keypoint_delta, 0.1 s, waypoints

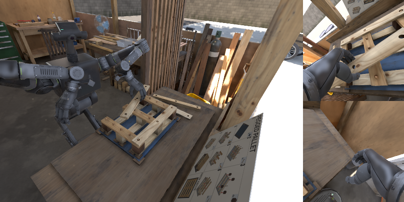R -374 516 557, 0 100 0, -27 0 -96, 62, tips 15 8 125, 21 85 126, 4 85 126, -12 85 122, -27 88 109. L -69 557 811, 0 100 -2, -95 1 32, 45, tips 15 -18 124, 21 -77 125, 4 -78 125, -13 -78 122, -28 -74 109. Base. Camera 726, 3 58 82, 100 -5 0

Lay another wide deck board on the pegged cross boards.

R500500500501499504499500496t500500500i500500500m500500500r500500500l500500500 L460500481518500501482500495t501475494i500513498m500505499r500503500l500500500 B500500500
